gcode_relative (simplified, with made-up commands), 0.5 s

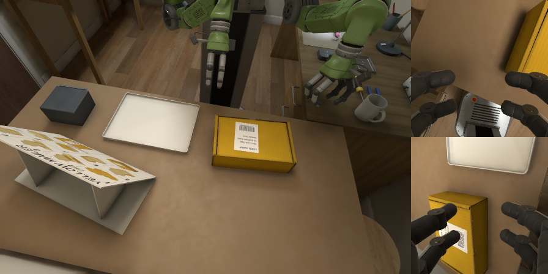R 360 -111 149, 57 -7 -82, -81 9 -57, 50, tips 18 -33 147, 18 33 147, -18 33 147, -18 -33 147. L 454 228 159, 25 -3 -97, 22 -97 8, 50, tips 19 33 132, 18 -33 132, -18 -33 132, -18 33 132. Base. Camera 920 -183 642, -56 6 -82, 3 100 6

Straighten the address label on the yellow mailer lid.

M2
